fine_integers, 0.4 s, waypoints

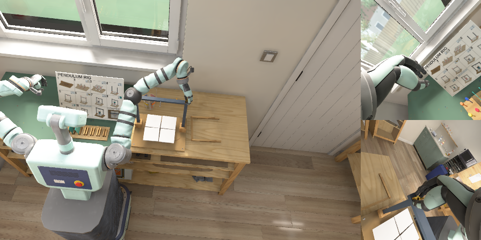R 446 -548 346, 0 0 -100, -88 -48 0, 12, tips 12 27 104, 20 50 105, 6 53 105. L 379 197 420, 17 0 -98, -98 0 -17, 15, tips 12 -25 104, 20 -53 105, 5 -53 105. Base. Camera -419 -491 1486, 54 -2 -84, 7 -99 7
44579,-54842,34585,26991,-16023,47,1196,1243,2684,10384,1950,5015,10469,553,5266,10517,37919,19750,42032,-21295,21307,-1862,1514,1222,-2545,10438,2012,-5325,10513,511,-5314,10498,0,0,0

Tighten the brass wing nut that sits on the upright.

44698,-54740,35986,27135,-15821,66,1406,1278,2738,10369,1954,5165,10471,550,5347,10515,37937,19861,42013,-21306,21313,-1874,1541,1219,-2551,10438,2013,-5321,10515,510,-5369,10514,4,11,-1
